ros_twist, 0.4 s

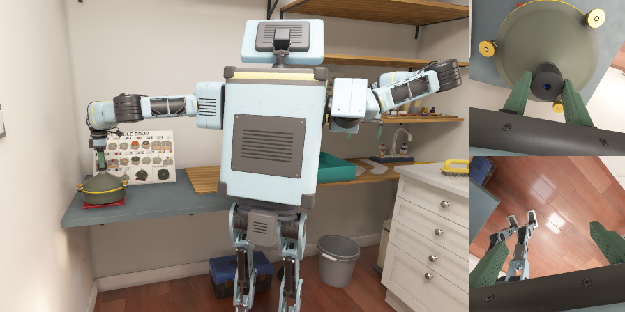R 326 -348 1117, 0 0 -100, 0 -100 0, 110. L -92 760 979, 0 0 -100, -77 -64 0, 40. Base. Camera -1109 -191 1359, 92 30 -25, 31 -95 3

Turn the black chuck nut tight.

right_twist: {linear: {x: 0.000, y: 0.000, z: 0.000}, angular: {x: 0.00, y: 0.00, z: 0.00}}
right_gripper: {position: 0.110}
left_twist: {linear: {x: 0.000, y: 0.000, z: 0.000}, angular: {x: 0.00, y: 0.02, z: 0.00}}
left_gripper: {position: 0.055}
cmd_vel: {linear: {x: 0.000, y: 0.000}, angular: {z: 0.000}}
